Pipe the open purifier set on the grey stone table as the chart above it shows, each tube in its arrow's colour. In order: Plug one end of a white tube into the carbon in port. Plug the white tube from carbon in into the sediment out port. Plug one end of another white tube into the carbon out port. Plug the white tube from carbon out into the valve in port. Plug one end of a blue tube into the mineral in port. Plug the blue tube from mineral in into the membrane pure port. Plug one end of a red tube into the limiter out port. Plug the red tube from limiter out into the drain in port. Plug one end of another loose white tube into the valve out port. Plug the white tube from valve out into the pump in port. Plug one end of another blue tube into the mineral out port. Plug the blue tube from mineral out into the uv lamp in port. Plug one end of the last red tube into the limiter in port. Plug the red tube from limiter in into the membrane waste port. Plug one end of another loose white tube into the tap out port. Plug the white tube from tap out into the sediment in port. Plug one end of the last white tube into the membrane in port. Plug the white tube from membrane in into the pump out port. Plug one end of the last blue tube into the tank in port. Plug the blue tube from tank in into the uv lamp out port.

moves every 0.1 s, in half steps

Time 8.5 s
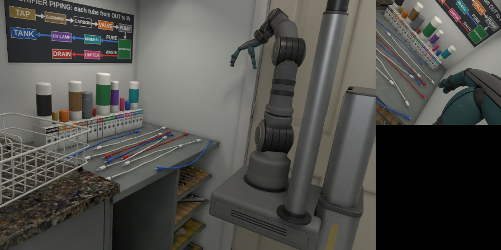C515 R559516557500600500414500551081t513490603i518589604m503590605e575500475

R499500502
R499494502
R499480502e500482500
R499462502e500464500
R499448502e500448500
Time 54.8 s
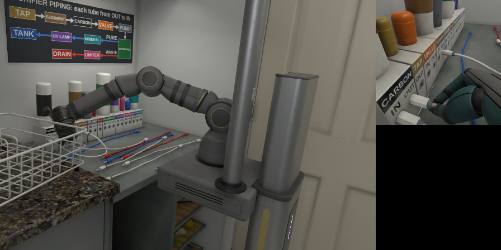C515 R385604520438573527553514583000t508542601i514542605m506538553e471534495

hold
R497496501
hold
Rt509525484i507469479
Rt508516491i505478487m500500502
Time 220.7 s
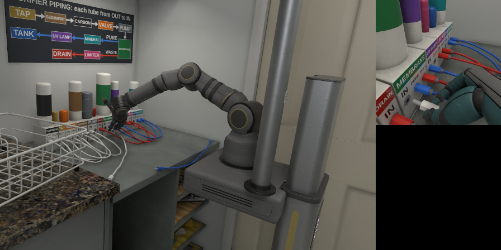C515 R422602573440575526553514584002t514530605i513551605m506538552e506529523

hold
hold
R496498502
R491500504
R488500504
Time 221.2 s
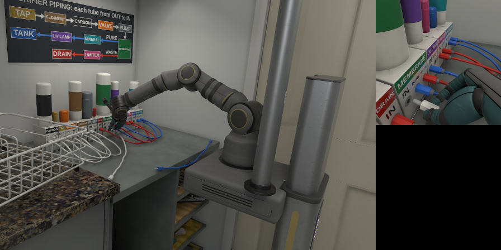C515 R421602574440575526553514584002t514530605i513551605m506538553e505530523

R488500504
R490500505
R491498504500498500500
hold
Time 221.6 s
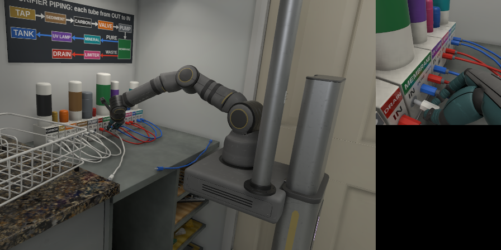C515 R419602574440576526553514584002t514530605i513551605m506538553e504532523

hold
R501500503
hold
hold
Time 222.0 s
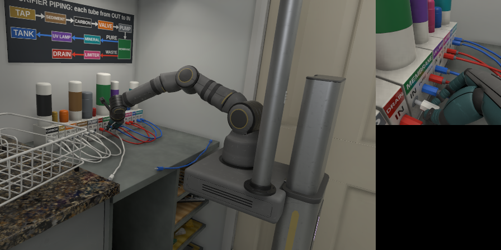C515 R419602574440576525552514584002t514530605i513551605m506538553e504532523

hold
R498498503500498500500
R496496507499496502500
R491496511
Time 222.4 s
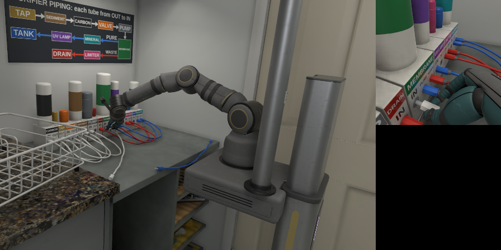C515 R418602575439575525551514585002t513530605i513551605m506538553e504532523

R486498510t502520492i503482493
R481498507502498501500t504523490i504479491
R478500505t505526488i505476489
R477500507501496503500t505529485i506473486
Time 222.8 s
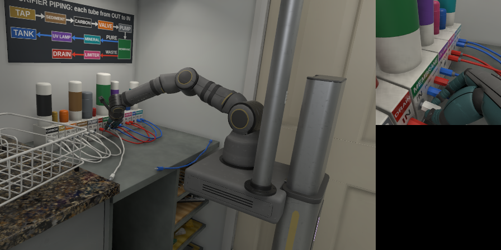C515 R416601576439575525551514585002t513530604i513551605m506538553e503534523

R475500506t506531483i507470483
R474500505t507534481i508467480
R472500504t505533481
R473500502
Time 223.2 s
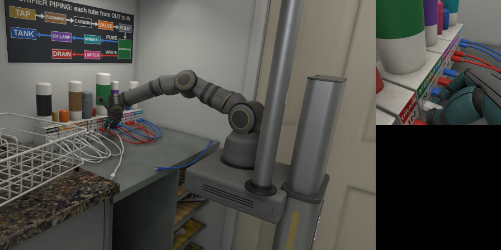C515 R415601576438575524551514585000t511532604i513552606m506538553e502536522

R474500500500496504500
R474500500
R475498499
R483500501501496503500
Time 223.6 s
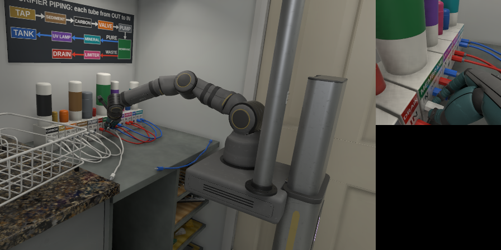C515 R415601576438575524551514585000t509534603i513554606m506538553e502537522

R492502502500498500500
R500502504
R506504506498500499500
R506504506
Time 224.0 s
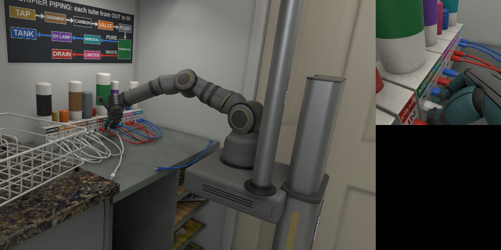C515 R415601576439575524551514585000t511533604i513552605m506538553e503536522

hold
R501502506500498500500
hold
Ri507467481
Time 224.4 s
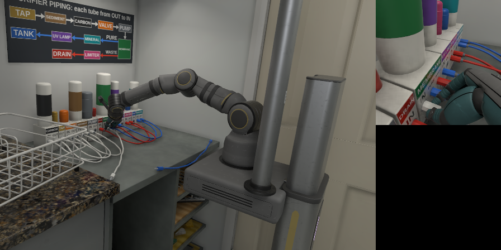C515 R416601576439575524550514585000t512532604i513551605m506538553e503535523

Rt503526487i505474487
R502502504t501509497i502491497
Rt500499500i500501500
Rt500499500i500502500
Rt499499500i499503500
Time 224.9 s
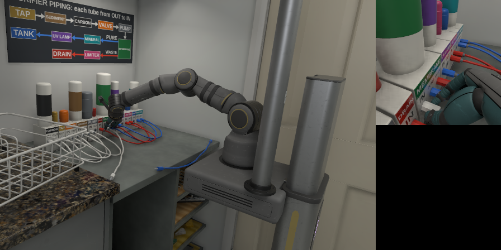C515 R416601576439575524550514585004t512529605i513552605m506538553e503535523

R502498504t500499499
R505492503t500498499i499505500
R511480497
R518468490501496503500t500499500i500506500
R527460472504488509500i500504500
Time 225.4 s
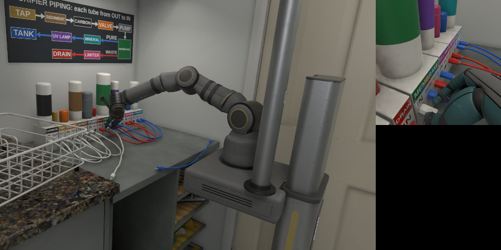C515 R417598576438575524550514586008t512527604i512556605m506538553e505532523

R534460453508476514500t500498501i500499500m500499504
R540464435512462522500i500496500m500500505e562402487
R542472420518450528500t501498500e564410483
R543482411523438531500t501499500m499501504e565428491
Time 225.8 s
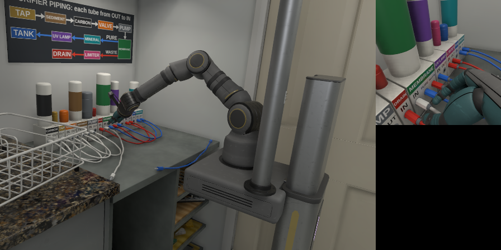C515 R423591566426565516531511594009t512525604i513555605m506537557e514516521

R541490403526430530500e561454507
R537496398530424528500
R534496396534422526500m500500502
R530496394534420521500
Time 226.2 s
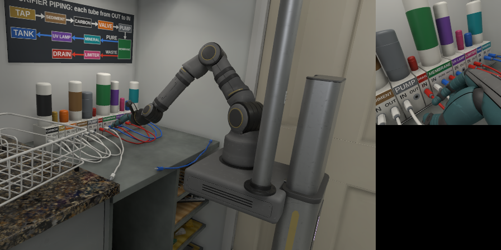C515 R429590549415552492488495599009t513525604i513554605m505538559e524510524

R529496393535420515500
R528498395534420507500m500500501
R525498395533420499500
R524498397529420492500m500499501
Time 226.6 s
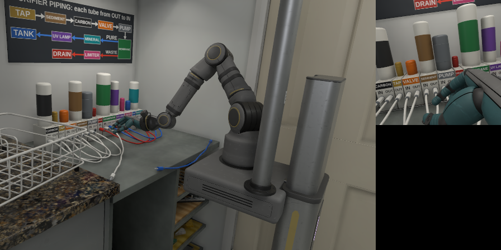C515 R434589529423552463446475580009t513525604i513554605m505538561e530509527

R522500396527420484500
R519502397521420478500
R518504398517420473500m500500501
R515506403512422470500m500500501
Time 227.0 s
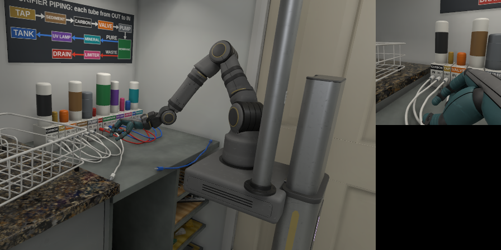C515 R439590510453565441413476542008t513525604i513554605m505537562e534507527

R513508411508424468500
R509510421503432469500
R508512430498440468500
R510516443497454475500
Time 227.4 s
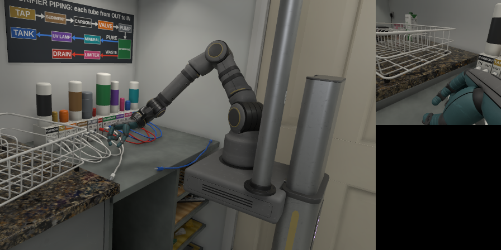C515 R443592495493572431400492502008t513525604i513554605m505537562e528508524

R509516456497466482500
R506514471496480491500
R502510485498490496500
R500506496
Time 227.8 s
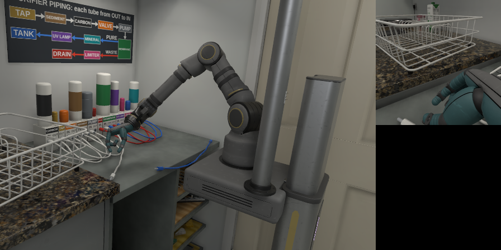C515 R444595489510571430401500487008t513525604i513554605m505537562e522510522

hold
hold
hold
R504514490500504500500t500498500i500502500
R505528480500508500500
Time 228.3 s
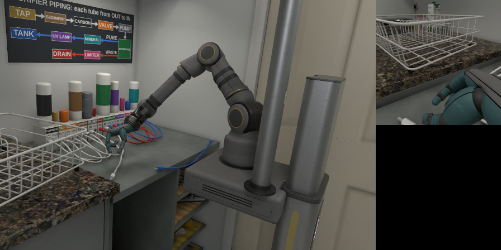C515 R444595488510571430401500487009t513524604i513554605m505537562e522510522

R508548468500514500500i500502500
R508556460500516500500
R509562456500516500500
R508556460502514501500
